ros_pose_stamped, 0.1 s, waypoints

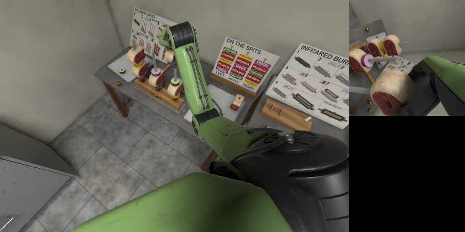R 655 -267 460, 35 -58 -73, 85 53 -1, 47, tips 16 14 125, 21 77 125, 4 77 125, -12 75 121. Base. Camera 111 -28 894, 46 -20 -87, -40 -92 0
pose: {position: {x: 0.6554, y: -0.2672, z: 0.4598}, orientation: {x: 0.450, y: 0.815, z: -0.180, w: 0.317}}
gripper: {position: 0.0474}
thumb: {thumb_x: 0.0160, thumb_y: 0.0143, thumb_z: 0.1247}
index: {index_x: 0.0213, index_y: 0.0768, index_z: 0.1254}
middle: {middle_x: 0.0037, middle_y: 0.0766, middle_z: 0.1255}
ring: {ring_x: -0.0122, ring_y: 0.0750, ring_z: 0.1211}
base: {forward: 0.0000, left: 0.0000, turn_left: 0.000}

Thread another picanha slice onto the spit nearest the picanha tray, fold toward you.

pose: {position: {x: 0.6546, y: -0.2670, z: 0.4487}, orientation: {x: 0.450, y: 0.814, z: -0.182, w: 0.318}}
gripper: {position: 0.0330}
thumb: {thumb_x: 0.0143, thumb_y: 0.0275, thumb_z: 0.1227}
index: {index_x: 0.0211, index_y: 0.0694, index_z: 0.1244}
middle: {middle_x: 0.0037, middle_y: 0.0710, middle_z: 0.1239}
ring: {ring_x: -0.0126, ring_y: 0.0749, ring_z: 0.1214}
base: {forward: -0.0009, left: 0.0000, turn_left: 0.000}
